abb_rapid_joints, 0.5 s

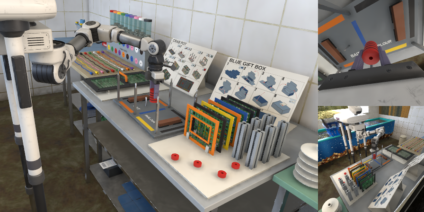R joints -46 106 89 112 74 85 -54, 683 -95 922, 0 0 -100, -21 -98 0, 38. Torso joints 584. Base. Camera 1 -1107 1405, 53 75 -41, 83 -55 6
MoveAbsJ [-45.6,106.4,88.6,112.4,74.4,84.8,-54.0], vmax, fine, tool0;
g_MoveTo 38.5;
Set_torso [583.6];
Set_base [0.0,0.0,0.0];

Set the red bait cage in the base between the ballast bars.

MoveAbsJ [-56.2,105.5,89.1,110.1,75.3,85.8,-52.6], vmax, fine, tool0;
g_MoveTo 28.6;
Set_torso [582.6];
Set_base [-0.2,-0.1,0.0];
